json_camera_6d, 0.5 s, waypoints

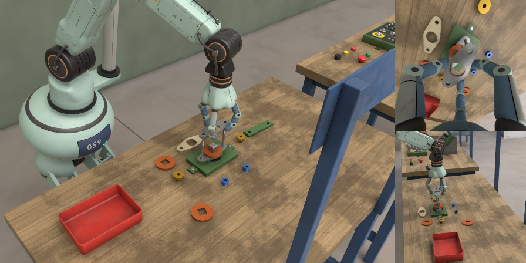R 55 -9 1103, -3 79 62, 69 47 -56, 50, tips 0 -37 147, 27 16 145, -27 16 146. Base. Camera 791, 5 -79 -61
{"arm": {"position": [0.055, -0.009, 1.103], "rotation": [0.726, -0.404, 0.556, 0.687, 0.467, -0.557], "gripper": 0.050, "thumb": [0.000, -0.037, 0.147], "index": [0.027, 0.016, 0.145], "middle": [-0.027, 0.016, 0.146]}, "base": [0.000, 0.000, 0.000]}

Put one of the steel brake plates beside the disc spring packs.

{"arm": {"position": [0.108, 0.018, 1.054], "rotation": [0.720, -0.408, 0.561, 0.693, 0.463, -0.552], "gripper": 0.035, "thumb": [0.000, -0.025, 0.143], "index": [0.022, 0.006, 0.143], "middle": [-0.022, 0.006, 0.143]}, "base": [0.000, 0.000, 0.000]}
